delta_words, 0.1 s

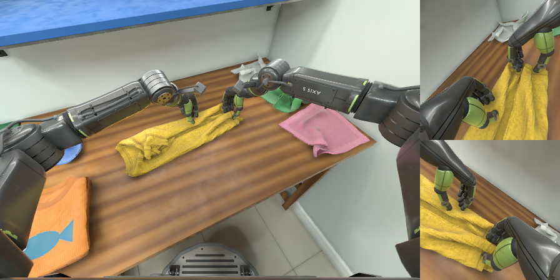R 75 459 491, -13 98 -11, -55 2 84, 28, tips 15 25 124, 21 69 126, 4 68 126, -13 69 122, -27 71 110. L -60 460 468, 20 98 -7, -16 -3 -99, 20, tips 15 -29 124, 21 -64 125, 4 -64 125, -12 -65 122, -28 -67 110. Base. Head 0 52. Camera 488, 0 78 62, 100 0 0

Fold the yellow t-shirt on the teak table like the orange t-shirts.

R right 0 tipaway 0 close 1t500500500i500500500m500500500r500500500l500500500 L down 1 open 1t500500500i500501500m500499500r500500500l500500500 B500500500 E501500
